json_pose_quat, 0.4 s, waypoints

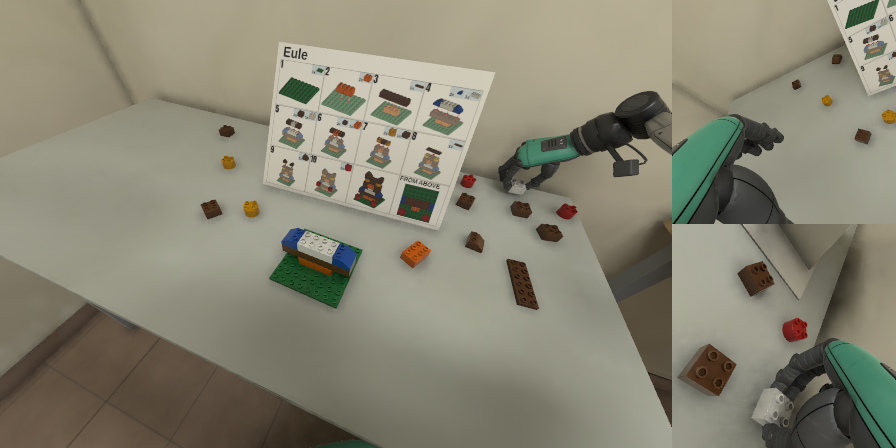R 632 -553 30, 20 -22 -95, 50 86 -10, 26, tips 15 24 125, 24 65 126, 6 66 125, -10 40 64, -21 40 58. L 498 299 332, 0 -1 -100, -99 17 0, 96, tips 15 12 123, 21 -106 124, 4 -106 125, -13 -107 122, -28 -104 102. Base. Head -9 29. Camera 222 -15 383, 67 -14 -73, -15 -99 5
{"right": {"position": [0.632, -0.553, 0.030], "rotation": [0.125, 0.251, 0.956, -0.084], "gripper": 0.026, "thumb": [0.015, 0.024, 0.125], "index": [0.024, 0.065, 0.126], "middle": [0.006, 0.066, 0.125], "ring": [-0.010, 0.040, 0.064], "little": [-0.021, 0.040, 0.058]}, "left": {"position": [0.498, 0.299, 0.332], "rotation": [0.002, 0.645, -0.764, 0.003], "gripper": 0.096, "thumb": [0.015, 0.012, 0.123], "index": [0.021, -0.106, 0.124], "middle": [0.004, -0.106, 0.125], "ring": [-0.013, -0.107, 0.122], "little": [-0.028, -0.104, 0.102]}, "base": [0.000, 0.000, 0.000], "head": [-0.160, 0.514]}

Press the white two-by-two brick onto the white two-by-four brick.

{"right": {"position": [0.595, -0.515, 0.072], "rotation": [0.117, 0.339, 0.928, -0.097], "gripper": 0.011, "thumb": [0.019, 0.063, 0.109], "index": [0.020, 0.044, 0.118], "middle": [0.005, 0.047, 0.117], "ring": [-0.010, 0.040, 0.059], "little": [-0.021, 0.040, 0.054]}, "left": {"position": [0.498, 0.299, 0.333], "rotation": [0.001, 0.647, -0.763, 0.004]}, "base": [0.000, 0.000, 0.001], "head": [-0.158, 0.514]}
